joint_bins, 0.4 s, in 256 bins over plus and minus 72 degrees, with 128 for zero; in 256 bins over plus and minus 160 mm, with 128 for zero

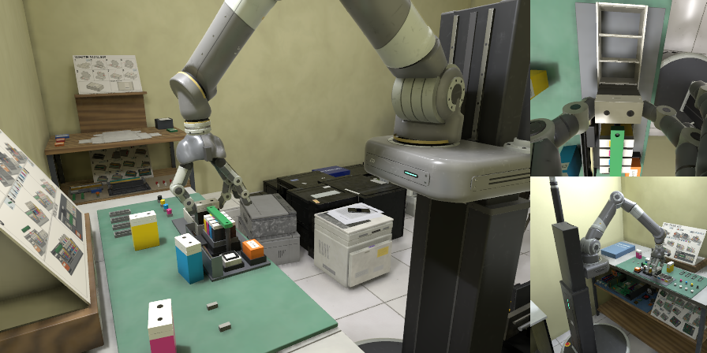R joints -17 43 -50 110 26 57 102, 524 -198 92, -3 -1 -100, -99 -13 3, 49, tips 0 -37 175, 30 95 176, 0 35 178, -30 96 176. Torso joints 777. Camera 650 628 394, -31 -91 -28, -94 33 -3

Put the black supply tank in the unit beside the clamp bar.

128 128 128 128 128 128 128 87 128 97 139 128 128 128 128 171 148 128 128 128 128
